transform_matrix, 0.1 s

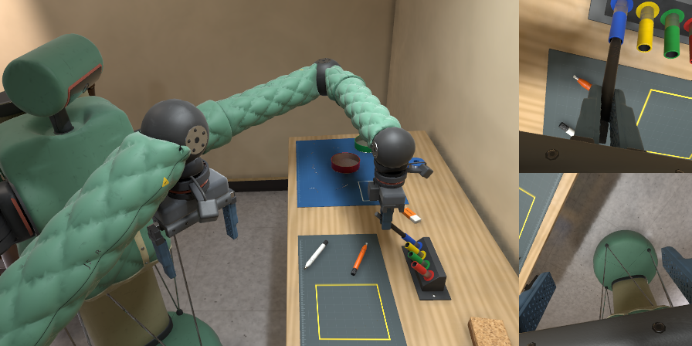R 541 45 330, 0 0 -100, 0 -100 0, 110. L 586 512 121, 0 0 -100, 71 -71 0, 10. Camera 974 -157 759, -67 52 -54, 65 75 -9
right matrix: 1.000 0.000 -0.002 0.541 0.000 -1.000 -0.002 0.045 -0.002 0.002 -1.000 0.330; gripper: 0.110
left matrix: 0.707 0.707 0.002 0.586 0.707 -0.707 0.001 0.512 0.002 0.001 -1.000 0.121; gripper: 0.010

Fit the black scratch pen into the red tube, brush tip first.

right matrix: 1.000 0.000 -0.001 0.541 0.000 -1.000 -0.001 0.044 -0.001 0.001 -1.000 0.330
left matrix: 0.707 0.707 -0.001 0.573 0.707 -0.707 -0.001 0.493 -0.002 0.000 -1.000 0.143; gripper: 0.000
